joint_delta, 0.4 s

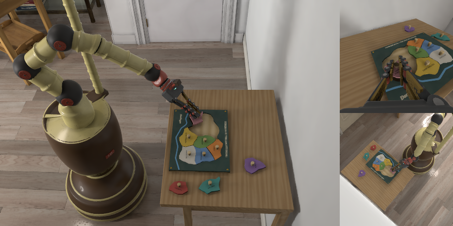R joints -46 -32 79 85 90 -30 114, 542 325 64, 81 12 -57, 15 -99 1, 13. Torso joints 43. Camera 1145 -432 1239, -46 45 -77, 76 65 -8

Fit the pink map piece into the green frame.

R499491508501495502511487
